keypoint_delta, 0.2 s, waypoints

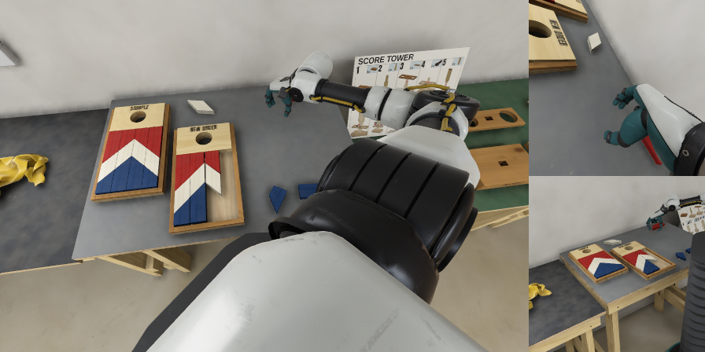R 51 599 612, 0 100 -1, -70 0 72, 55, tips 15 12 125, 24 81 125, 7 82 126, -10 40 66, -21 39 60. Base. Head -48 60. Camera 667, 0 87 49, 100 0 0

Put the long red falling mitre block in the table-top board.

R544501553490500490509499516t500499500i500500500r500500500l500500500 B500500500
